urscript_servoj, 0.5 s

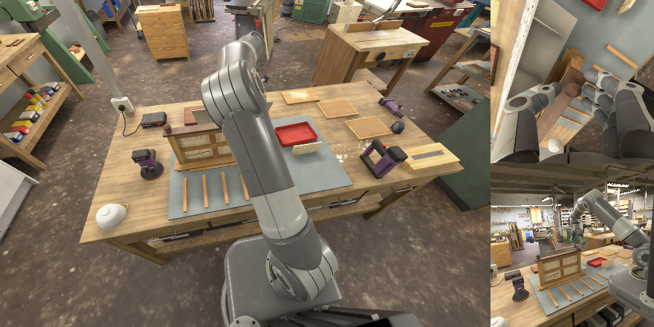R joints -28 41 -47 77 4 89 106, 689 -8 299, 0 0 -100, -88 -47 0, 39, tips 0 -32 176, 30 29 178, 0 30 178, -30 30 178. Torso joints 865. Base. Head -11 53. Camera 12 143 846, 59 -11 -80, -19 -98 0
servoj([-0.4907, 0.7167, -0.8240, 1.3405, 0.0706, 1.5513, 1.8479])
rq_move(190)
set_thumb([0.000, -0.032, 0.176])
set_index([0.030, 0.029, 0.178])
set_middle([0.000, 0.030, 0.178])
set_ring([-0.030, 0.030, 0.178])
set_torso([0.865])
set_base([0.000, 0.000, 0.0000])
set_head([-0.1899, 0.9297])

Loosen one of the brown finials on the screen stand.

servoj([-0.5579, 0.7893, -0.9814, 1.3274, 0.1636, 1.6265, 2.3853])
rq_move(211)
set_thumb([0.000, -0.027, 0.176])
set_index([0.030, 0.025, 0.178])
set_middle([0.000, 0.025, 0.178])
set_ring([-0.030, 0.025, 0.178])
set_base([0.000, 0.000, -0.0003])
